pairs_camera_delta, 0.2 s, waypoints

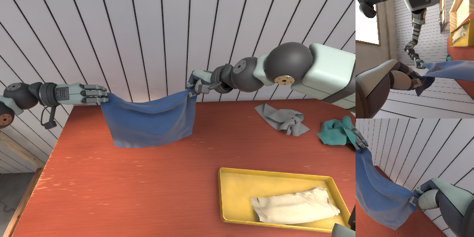R 35 -72 517, -41 56 72, -30 -83 47, 0, tips 12 38 103, 19 43 106, 3 38 106, -11 38 102. L -217 -61 507, 70 -8 71, -71 1 71, 0, tips 14 -33 105, 18 -45 106, 3 -39 105, -11 -39 103. Base. Head -3 50. Camera 1530, 0 -64 -77

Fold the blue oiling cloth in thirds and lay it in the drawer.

R: position x=+0 y=+0 z=+0 thumb thumb_x=+6 thumb_y=+33 thumb_z=-23 index index_x=-4 index_y=-24 index_z=-14 middle middle_x=+2 middle_y=-12 middle_z=-9 ring ring_x=+0 ring_y=+0 ring_z=+0 | L: position x=+0 y=+0 z=+0 thumb thumb_x=+6 thumb_y=-43 thumb_z=-29 index index_x=-3 index_y=+28 index_z=-16 middle middle_x=+1 middle_y=+11 middle_z=-7 ring ring_x=+0 ring_y=+0 ring_z=+0 | base forward=+0 left=+0 turn_left=+0.0
